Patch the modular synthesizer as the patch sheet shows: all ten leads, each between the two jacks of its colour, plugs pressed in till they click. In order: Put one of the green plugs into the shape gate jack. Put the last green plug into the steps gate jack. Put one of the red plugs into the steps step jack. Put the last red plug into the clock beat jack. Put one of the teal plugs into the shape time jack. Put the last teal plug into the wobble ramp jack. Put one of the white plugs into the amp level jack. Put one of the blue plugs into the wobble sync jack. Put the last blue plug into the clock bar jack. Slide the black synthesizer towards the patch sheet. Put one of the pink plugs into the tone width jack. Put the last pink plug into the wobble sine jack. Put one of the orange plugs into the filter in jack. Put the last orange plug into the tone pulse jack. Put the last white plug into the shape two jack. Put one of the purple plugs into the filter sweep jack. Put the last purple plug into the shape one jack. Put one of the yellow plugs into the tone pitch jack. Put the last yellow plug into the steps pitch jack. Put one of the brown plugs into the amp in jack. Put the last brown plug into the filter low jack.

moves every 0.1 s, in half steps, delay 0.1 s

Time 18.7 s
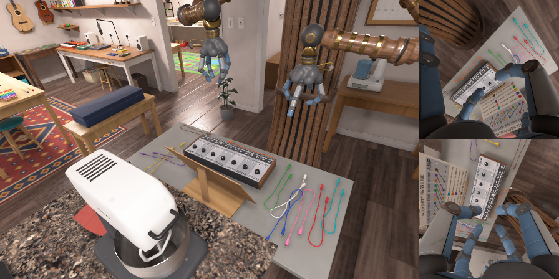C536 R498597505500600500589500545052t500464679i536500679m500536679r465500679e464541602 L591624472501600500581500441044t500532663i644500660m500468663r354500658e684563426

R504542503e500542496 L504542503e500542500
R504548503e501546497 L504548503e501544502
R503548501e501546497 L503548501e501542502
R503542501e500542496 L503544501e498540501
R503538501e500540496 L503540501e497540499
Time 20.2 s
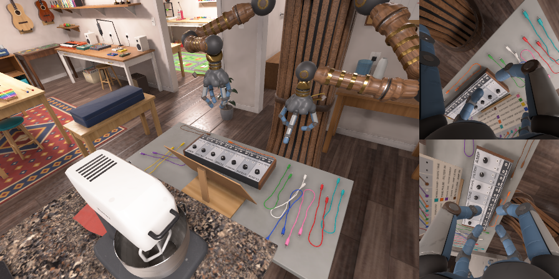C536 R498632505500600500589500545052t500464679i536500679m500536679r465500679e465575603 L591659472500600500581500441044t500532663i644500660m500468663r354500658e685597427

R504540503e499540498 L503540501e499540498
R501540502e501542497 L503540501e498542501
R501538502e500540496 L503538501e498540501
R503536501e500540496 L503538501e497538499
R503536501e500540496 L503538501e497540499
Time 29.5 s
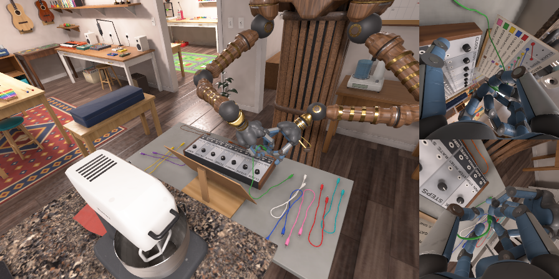C536 R548665449555582514573460445037t500471679i528500679m500528679r473500679e481610540 L551671450420557481524500403004t500512663i617500676m500488663r384500677e704616428

Rt500504501i494500500m500494500r505500500
Rt500505500i494500500m500494499r505500500
Rt500506500i494500500m500493499r506500500 L501498502
Rt500506499i494500499m500493499r506500499
Rt500505500i493500499m500494500r506500500
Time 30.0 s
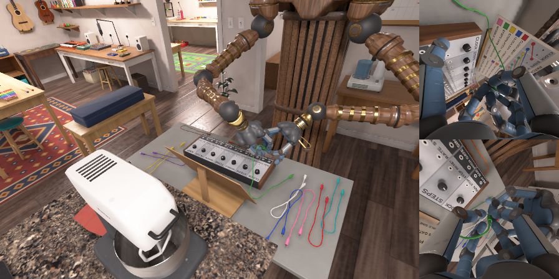C536 R548665449555582514573460445022t500479679i520500680m500520679r480500679e481610540 L551671450420557481524500403004t500512663i617500676m500488663r384500677e704616428

Rt500506500i493500499m500495500r506500500
Rm500494500r505500500
Rt500505500i497500500m500494500r506500500
Rt500506499i500500499m500494499r506500499
Rm500498499r501500499
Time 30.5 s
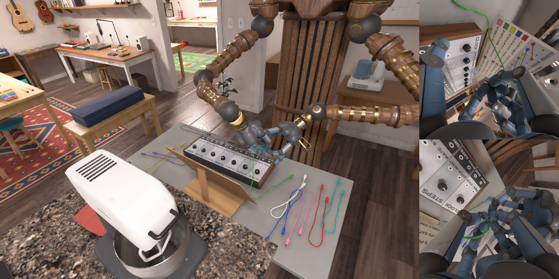C536 R548665449555582514573460445009t500486680i516500680m500515680r487500680e481610540 L551671450420557481524500403004t500512663i617500676m500488663r384500677e704616428

Rt500508495i486500492m500486492r512500492
Rt500522485i465500476m499465475r532500476
Rt500533472i450500456m499450454r547500457
Rt500536470i448500451m499448448r549500452
Rm500448449
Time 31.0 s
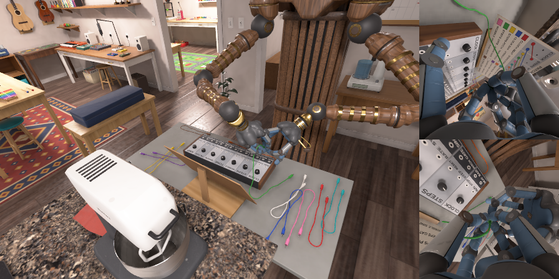C536 R548665449556582514573460445004t500489677i514500678m500513679r490500677e481611540 L551671450420557481524500403003t500511662i617500676m500488663r384500677e704616428

Rr548500453 Lt500501499i493500502m500509493r506500502
Lt500510507m500485507
Lt500514508m500481511
Lt500514507m500480511
Lt500503503m500489507
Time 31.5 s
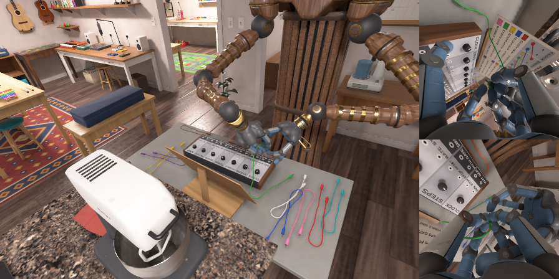C536 R548665449555582514573460445004t500489677i514500678m500513679r490500677e481610540 L551671450420557481524500403032t500524670i610500678m500473672r390500679e704616428

Lt500496501m500500504
Lt500493500m500505502
Lt500497501m500505502
Lt500501504m500501503
Ri449501451m501448448r547500454 Lt500505506
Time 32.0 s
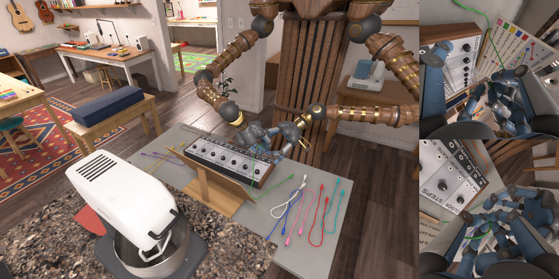C536 R548665449555582514573460445004t500489677i514500678m500513679r490500677e481610540 L551671450420557481524500403030t500522675i610500678m500472678r390500679e704616428

Lt500507506
Lt500505504
Lm500501500
R494498501 L509498505t500500496i535500480m500500486r465500480
R476498496 L532496511t500504485i530500485m500494487
R456498493 L557492516t500505486i529500482m500494487
R441498489 L576490523i511500491m500495495r492500493
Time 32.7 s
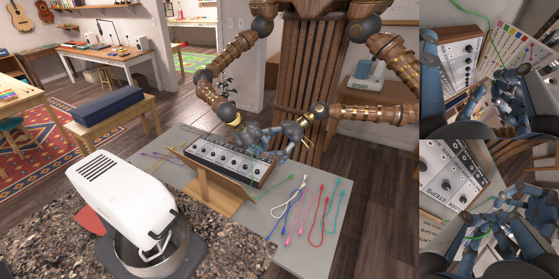C536 R542665448555582514573460445004t500489677i514500678m500513679r490500677e481610540 L558670452420557481524500403039t500529666i640500663m500470665r358500661e711614431

R443498488 L578492522502500499500r496500496
R465498493 L549500514506498495500t500501498r496500496
Ri449500452m500449450r548500453 L522512505512494488500t500501500r495500496
L518524500518488478500t500500499e472478471
R499500503 L523534502525484470500r496500496
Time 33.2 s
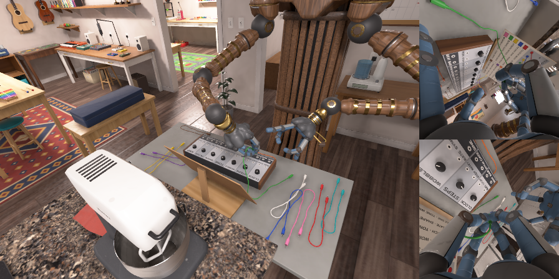C536 R534665446556582514573460445004t500489677i514500678m500513679r490500677e480608540 L571672454427566482529506405044t500532663i645500659m500469663r355500659e718608432

L530538501528480466500r499500499
L532540502529476463500
L532540502528474462500
L531542500525472461500
L530546501522472460500
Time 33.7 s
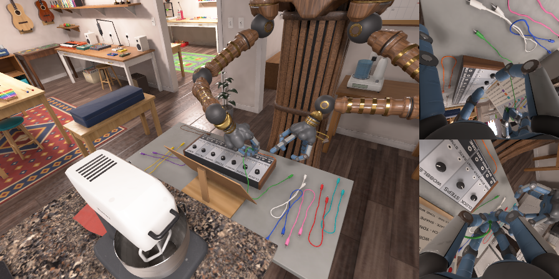C536 R534665446555582514573460445004t500489677i514500678m500513679r490500677e480608540 L581685454457590489554516418043t500531662i645500659m500469663r354500658e706604423

L528546502522472458500
L523548502519470457500
L519550502515470459500
L513554503512476465500
L505554502507482474500
